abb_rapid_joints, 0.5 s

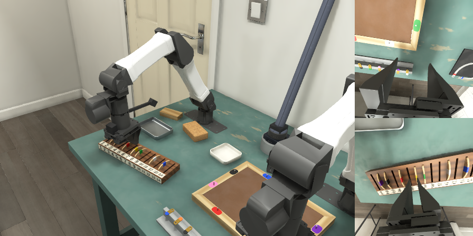R joints 5 31 78 74 91 -9, 409 -278 65, -6 -2 -100, -24 97 -1, 16. L joints 0 25 76 79 88 -3, 396 294 109, -2 -3 -100, 5 100 -3, 75. Camera 821 468 649, -54 -67 -51, -78 62 0
T_ROB_R: MoveAbsJ [5.1,31.4,77.9,74.3,90.9,-8.5], vmax, fine, tool0;
T_ROB_R: g_MoveTo 15.9;
T_ROB_L: MoveAbsJ [0.4,25.4,76.4,79.3,88.3,-2.5], vmax, fine, tool0;
T_ROB_L: g_MoveTo 75.0;

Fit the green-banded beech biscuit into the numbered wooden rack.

T_ROB_R: MoveAbsJ [8.8,27.5,85.8,67.2,90.2,-4.8], vmax, fine, tool0;
